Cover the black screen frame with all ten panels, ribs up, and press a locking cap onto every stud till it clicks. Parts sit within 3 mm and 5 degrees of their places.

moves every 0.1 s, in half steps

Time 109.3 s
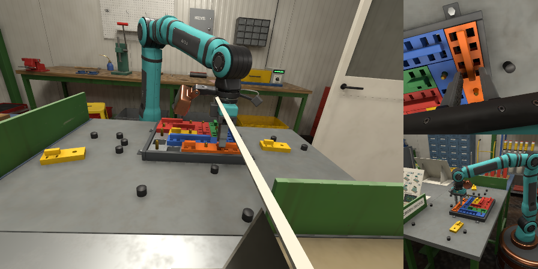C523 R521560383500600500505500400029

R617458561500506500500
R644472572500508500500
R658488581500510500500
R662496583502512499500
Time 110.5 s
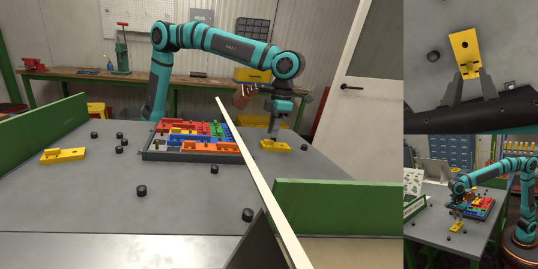C523 R568561406500600500495500400029

R498500501
hold
hold
hold
R498510501
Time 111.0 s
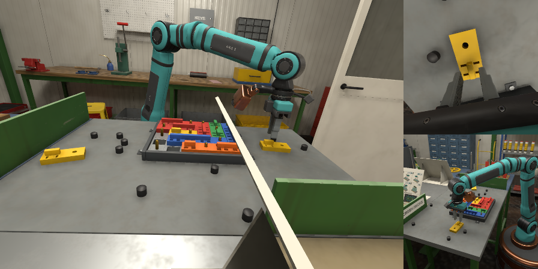C523 R568561406500600500495500400029

R497522502
R497534502
R497538502
R498532501
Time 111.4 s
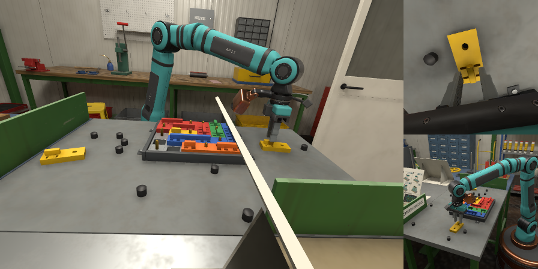C523 R568565406500600500495500400029

R498526501
hold
hold
hold
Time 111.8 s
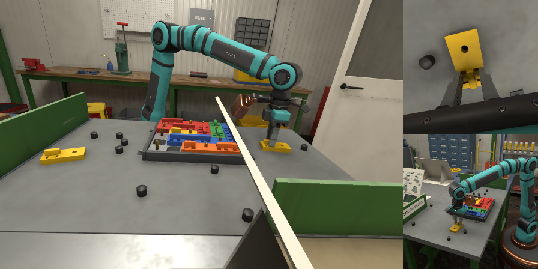C523 R568569406500600500495500400029

R497498500500500500471
hold
hold
hold
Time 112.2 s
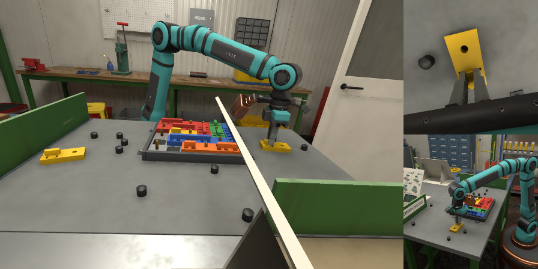C523 R568569406500600500495500400011

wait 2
R498480501
R496460501
R486422500
R467394499500496500500
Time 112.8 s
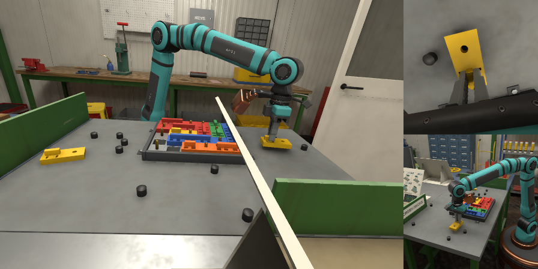C523 R568563406500600500495500400011

R427394493500480500500
R385412486500462500500
R350444482500436500500
R331470480500416500500
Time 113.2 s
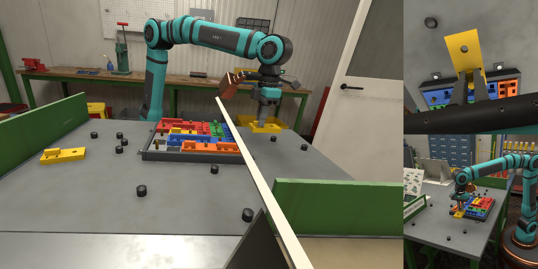C523 R552551404500600500516500401011

R323486479500402500500
R320494478498396501500
R318496479498394501500
R318498479498394501500
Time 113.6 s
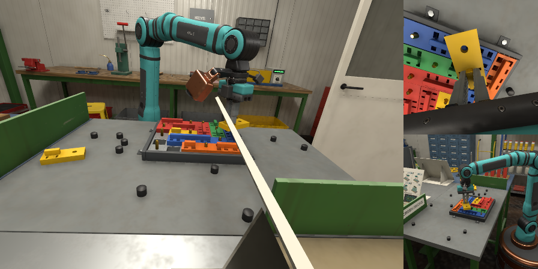C523 R526550401501600501564500423011

R318498479498394501500
R317498478498392501500
R317498478498394501500
R318500479498398501500
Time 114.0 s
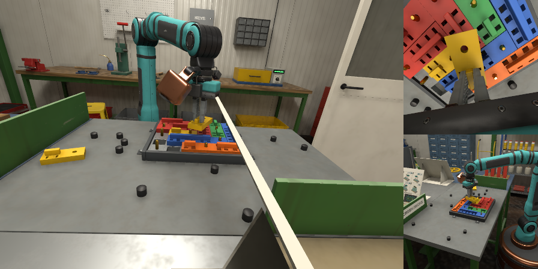C523 R499550397501600501595500468011

R324504480498414501500
R335510482498434501500
R370518487498458501500
R407522490
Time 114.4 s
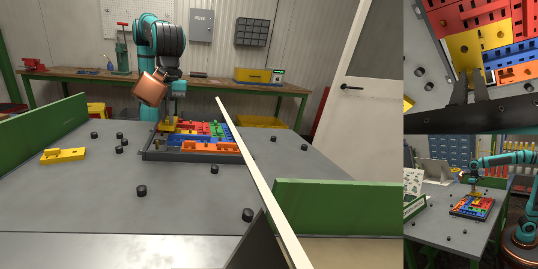C523 R476552394501600500600499502011

R448520495
hold
R488504501
hold
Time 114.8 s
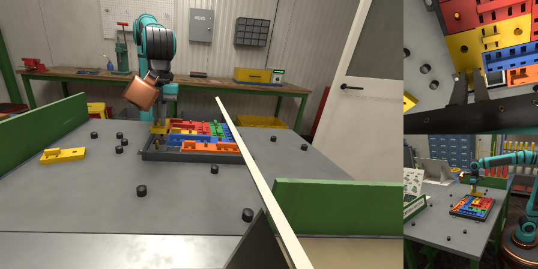C523 R471554394500600500600500504011

hold
hold
R498508501500498500500
R498518501
R500526500
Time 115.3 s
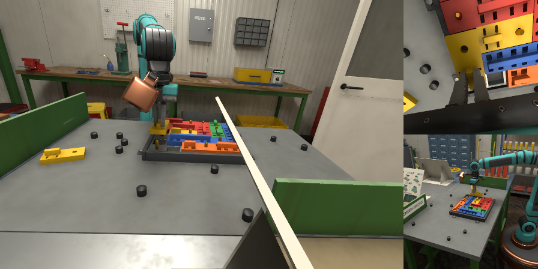C523 R471555394500600500600500505011

R500528500
R500526500
R500524500
R500524503
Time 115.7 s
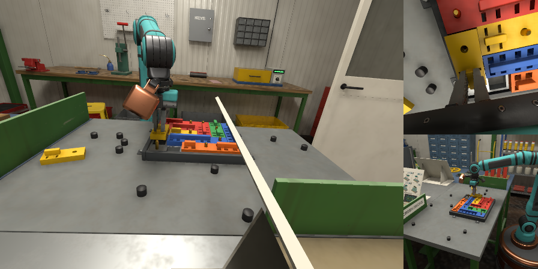C523 R471559393500600500600500505011

R501522504
R501520504
R500516503
R500512503
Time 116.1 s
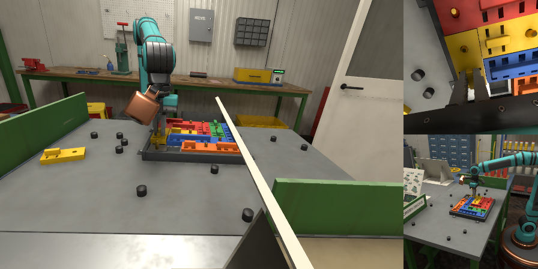C523 R471563394500600500600500505011

hold
hold
hold
R498500501500500500518
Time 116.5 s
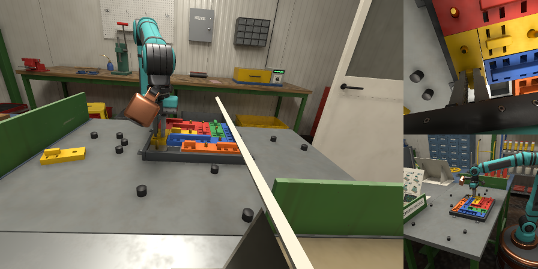C523 R471564394500600500600500505011

hold
hold
hold
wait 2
R500482503
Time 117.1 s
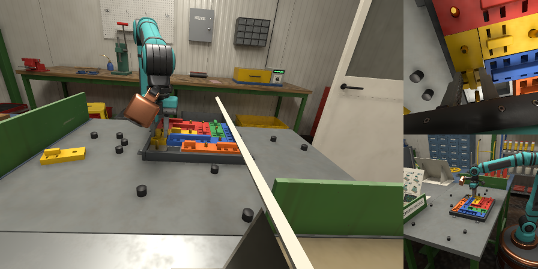C523 R471564394500600500600500505029

R494466499500498500500
R466448487500488500500
R433444471500472500500
R406454461500446500500
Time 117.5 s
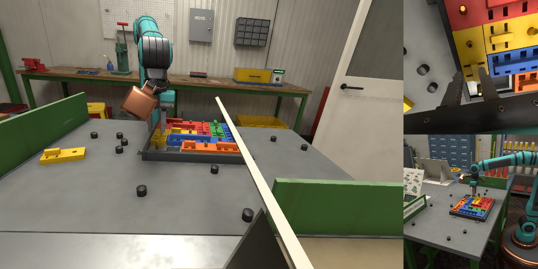C523 R467558392500600500600500510029

R394470458500424500500
R393484456500406500500
R395492457498398501500
R395496457498396501500
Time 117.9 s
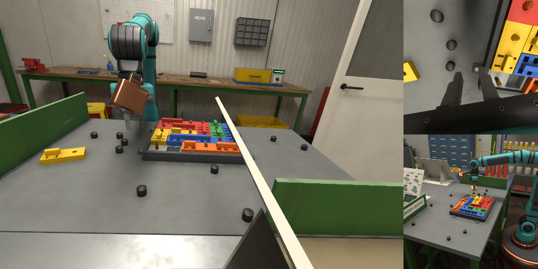C523 R452555385501600500587499550029

R395498457498394501500
R397498458498394501500
R397498458500394500500
R398498457501394502500
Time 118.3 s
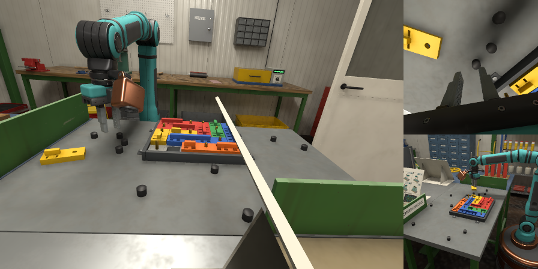C523 R436555379501600500548500588029

R398498457501394502500
R398500457500394503500
R397502458498396501500
R392510454498404501500
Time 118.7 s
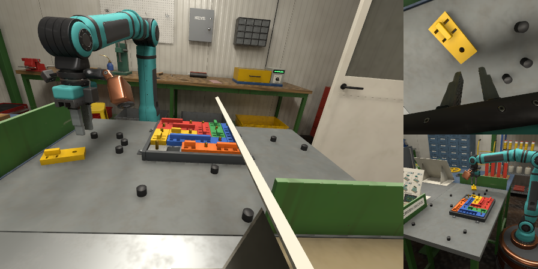C523 R421555372500600500494500600029

R389520454500416500500
R409530462501442502500
R434534473501466502500
R465528488
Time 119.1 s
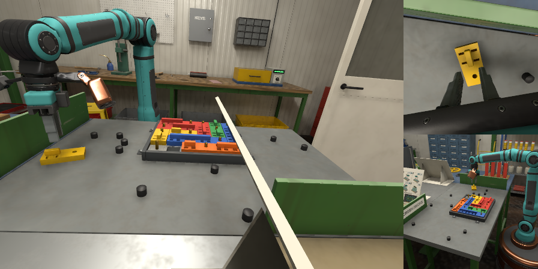C523 R406559366501600500459500591029

hold
hold
hold
R501498502
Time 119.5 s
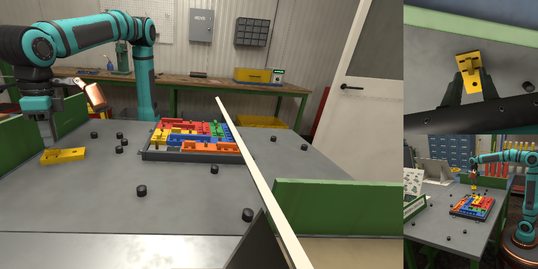C523 R404561365500600500457500590029

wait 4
R504496502
hold
hold
R502498503
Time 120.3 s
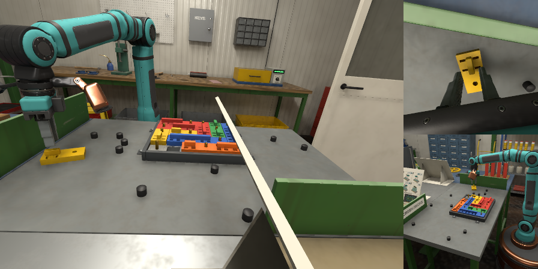C523 R405561365500600500457500590029

hold
hold
R501510504
R501522504
R500534503
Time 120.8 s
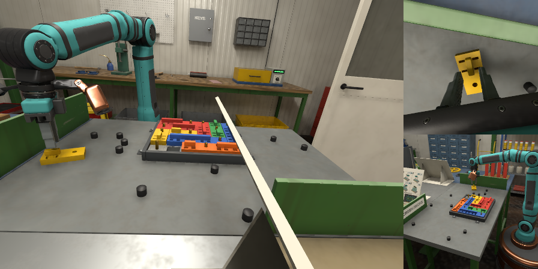C523 R405563365500600500457500590029

R501540502
R501534502
R501526502
hold
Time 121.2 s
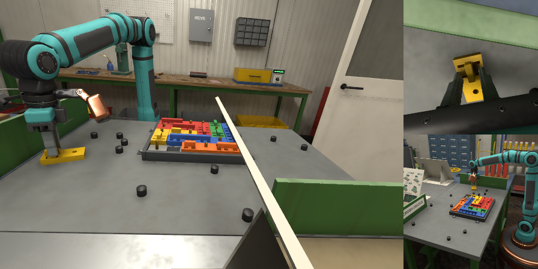C523 R405569365500600500457500590029

hold
hold
R501498504498500501471
hold
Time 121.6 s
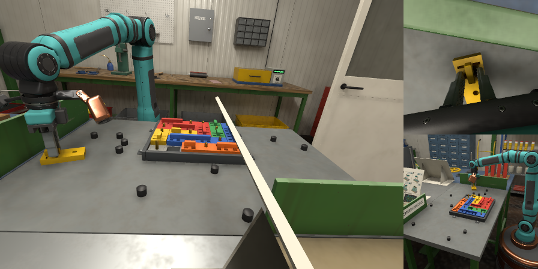C523 R405569365500600500457500590013

hold
R501498502
hold
hold
hold
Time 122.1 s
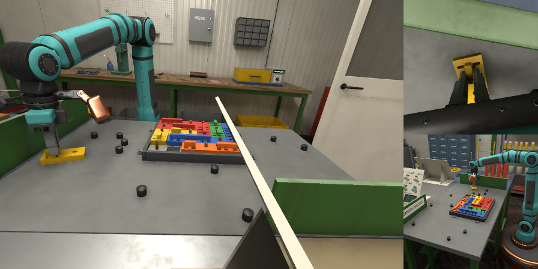C523 R405569365500600500457500590011

R501482502
R502462503
R511424505500502500500
R526396509499508498500
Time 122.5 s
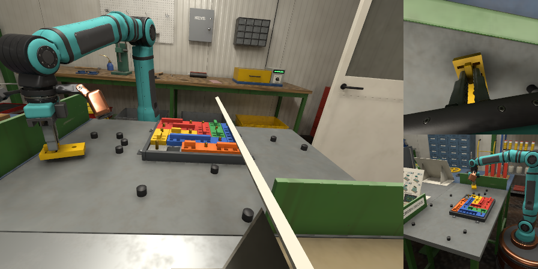C523 R405563365500600500457500590011

R551396513499532498500
R573414517500560500500
R583444520500584500500
R582468518500596500500
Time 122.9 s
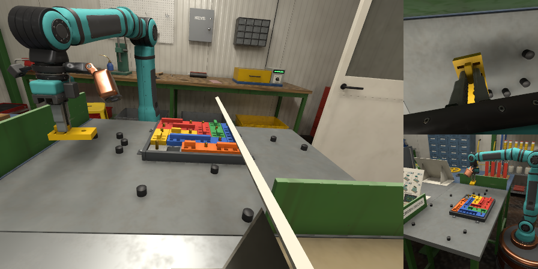C523 R415551367499600500486500599011

R574484518499602498500
R569492517499604498500
R569494517499606498500
R568496516499606498500
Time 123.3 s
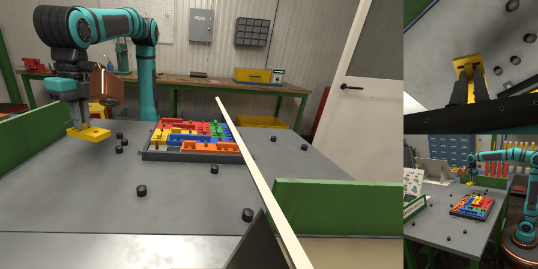C523 R426550369500600500539500592011

R568496516499606498500
R568496516499606498500
R568496516500606500500
R568498516500606500500
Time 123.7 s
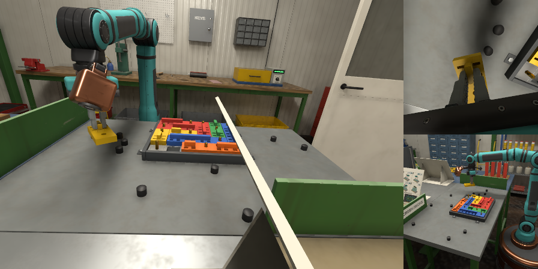C523 R436550371500600500582500558011

R568498516500606500500
R568498516499604498500
R568496516499604498500
R568496516499604498500
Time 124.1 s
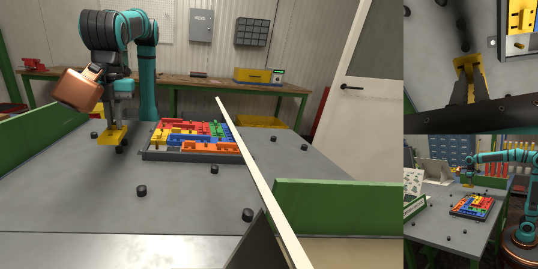C523 R446550373500600500600500507011

R568496516500606500500
R568498516500606500500
R568498516500606500500
R568498516500606500500
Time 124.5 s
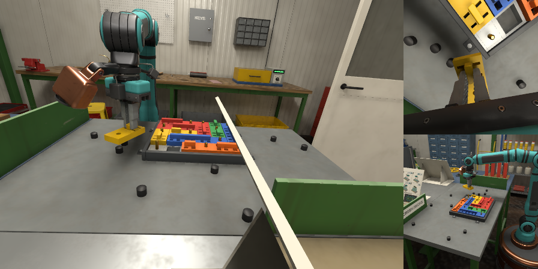C523 R455550375500600500592500460011

R568496516500606500500
R568496516500606500500
R569498515502606499500
R573500517502604499500
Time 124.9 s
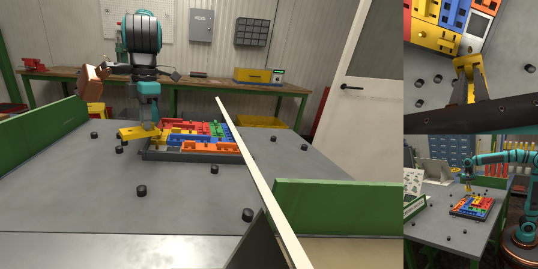C523 R466550377500600500551500414011

R584504519502598499500
R596508520500588500500
R587516519500564500500
R568520516
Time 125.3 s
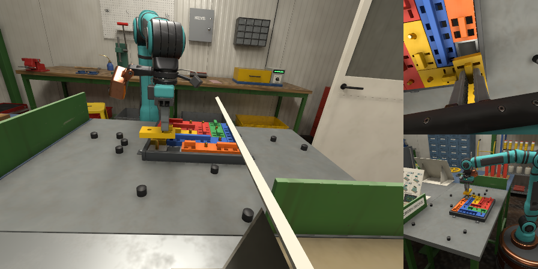C523 R478551379499600500512500401011

R541518510
hold
hold
hold
